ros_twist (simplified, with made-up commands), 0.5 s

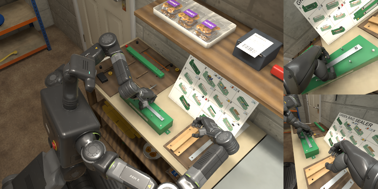R 522 -303 950, -28 44 -85, 64 75 17, 35, tips 15 22 124, 21 72 125, 4 72 125, -12 73 122, -28 74 109. L 444 -23 867, 2 -2 -100, -98 -17 -1, 18, tips 17 -24 106, 17 -70 108, 6 -44 74, -10 -40 66, -22 -39 59. Base. Camera -15 -746 2000, 32 55 -77, 86 -51 0

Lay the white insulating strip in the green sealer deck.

right_twist: {linear: {x: 0.000, y: 0.000, z: 0.000}, angular: {x: 0.00, y: 0.00, z: 0.00}}
right_gripper: {position: 0.035}
right_thumb: {thumb_x: 0.000, thumb_y: 0.000, thumb_z: 0.000}
right_index: {index_x: 0.000, index_y: 0.000, index_z: 0.000}
right_middle: {middle_x: 0.000, middle_y: 0.000, middle_z: 0.000}
right_ring: {ring_x: 0.000, ring_y: 0.000, ring_z: 0.000}
right_little: {little_x: 0.000, little_y: 0.000, little_z: 0.000}
left_twist: {linear: {x: -0.006, y: 0.097, z: 0.034}, angular: {x: 0.01, y: 0.00, z: 0.29}}
left_gripper: {position: 0.017}
left_thumb: {thumb_x: 0.000, thumb_y: -0.002, thumb_z: 0.000}
left_index: {index_x: 0.000, index_y: 0.000, index_z: 0.000}
left_middle: {middle_x: 0.000, middle_y: 0.000, middle_z: 0.000}
left_ring: {ring_x: 0.000, ring_y: 0.000, ring_z: 0.000}
left_little: {little_x: 0.000, little_y: 0.000, little_z: 0.000}
cmd_vel: {linear: {x: 0.000, y: 0.000}, angular: {z: 0.000}}
